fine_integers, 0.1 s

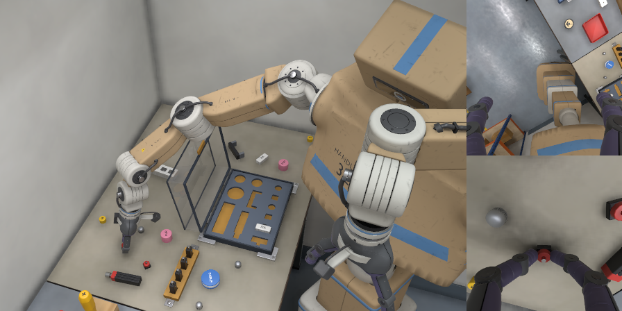R 439 -543 20, 20 -13 -97, 54 84 0, 14, tips 0 -16 147, 0 14 148. L 378 143 581, 2 0 -100, 0 -100 0, 126, tips 0 75 146, 0 -74 147. Base. Camera 766 337 1275, -46 -53 -71, -75 66 -1
43945,-54315,1965,8227,27869,-999,1366,0,-1590,14658,0,1436,14754,37764,14327,58143,31374,-15,286,12610,0,7454,14603,0,-7407,14654,0,0,0

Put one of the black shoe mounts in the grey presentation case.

43925,-54375,2267,8228,27871,-1001,0,0,-590,14166,0,-15,14001,37774,14303,58143,31369,-14,283,12610,0,7454,14603,0,-7407,14654,-2,-3,-3
